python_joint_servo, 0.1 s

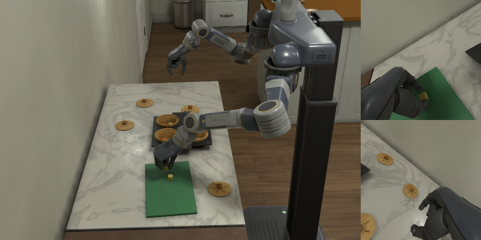R joints 72 58 -63 114 51 -90 21, 463 -314 153, 0 0 -100, 100 0 0, 21, tips 15 21 125, 16 72 125, 6 43 74, -10 40 66, -21 39 60. L joints 70 89 -112 103 56 -38 58, 502 290 42, 1 -14 -99, -100 -7 0, 4, tips 15 -33 124, 16 -61 126, 6 -44 70, -10 -40 61, -21 -40 55. Torso joints 590. Base. Camera 408 1669 1021, 2 -87 -49, -100 -1 -3
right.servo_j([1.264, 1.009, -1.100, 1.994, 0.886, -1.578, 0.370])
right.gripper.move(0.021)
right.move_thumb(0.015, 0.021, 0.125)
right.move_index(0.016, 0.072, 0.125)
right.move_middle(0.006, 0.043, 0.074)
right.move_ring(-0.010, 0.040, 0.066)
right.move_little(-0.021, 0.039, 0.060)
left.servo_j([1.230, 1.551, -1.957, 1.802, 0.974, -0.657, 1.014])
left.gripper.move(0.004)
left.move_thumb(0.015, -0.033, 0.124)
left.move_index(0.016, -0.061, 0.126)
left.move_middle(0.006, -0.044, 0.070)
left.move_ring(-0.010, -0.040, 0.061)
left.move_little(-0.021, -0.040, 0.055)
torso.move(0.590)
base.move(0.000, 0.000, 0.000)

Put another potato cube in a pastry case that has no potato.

right.servo_j([1.265, 1.009, -1.101, 1.994, 0.886, -1.577, 0.369])
right.move_index(0.015, 0.072, 0.125)
right.move_middle(0.006, 0.043, 0.075)
right.move_little(-0.021, 0.040, 0.060)
left.servo_j([1.188, 1.610, -1.924, 1.832, 1.084, -0.648, 0.921])
left.gripper.move(0.000)
left.move_thumb(0.015, -0.040, 0.122)
left.move_index(0.017, -0.053, 0.123)
left.move_middle(0.006, -0.044, 0.067)
left.move_ring(-0.010, -0.041, 0.059)
